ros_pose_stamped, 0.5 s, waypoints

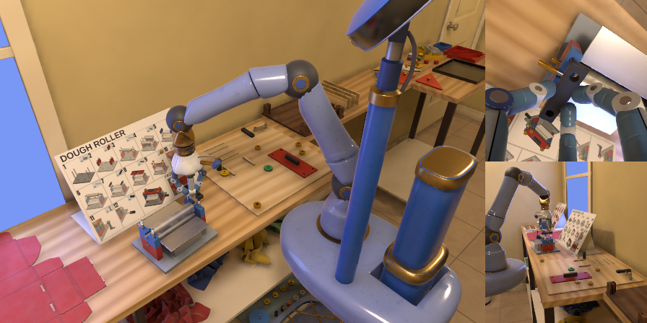R 399 318 151, -1 -4 -100, -10 99 -4, 16, tips 0 -20 146, 10 9 144, -11 9 143. Base. Camera -396 796 909, 62 -53 -58, -66 -75 -1
pose: {position: {x: 0.3992, y: 0.3184, z: 0.1508}, orientation: {x: 0.050, y: -0.999, z: 0.018, w: 0.004}}
gripper: {position: 0.0165}
thumb: {thumb_x: 0.0000, thumb_y: -0.0204, thumb_z: 0.1461}
index: {index_x: 0.0103, index_y: 0.0091, index_z: 0.1437}
middle: {middle_x: -0.0112, middle_y: 0.0093, middle_z: 0.1435}
base: {forward: 0.0000, left: 0.0000, turn_left: 0.000}

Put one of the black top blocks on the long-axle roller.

pose: {position: {x: 0.3993, y: 0.3190, z: 0.1174}, orientation: {x: 0.046, y: -0.999, z: 0.020, w: 0.006}}
gripper: {position: 0.0015}
thumb: {thumb_x: 0.0000, thumb_y: -0.0124, thumb_z: 0.1428}
index: {index_x: 0.0070, index_y: 0.0040, index_z: 0.1412}
middle: {middle_x: -0.0095, middle_y: 0.0053, middle_z: 0.1421}
base: {forward: 0.0001, left: 0.0001, turn_left: 0.000}
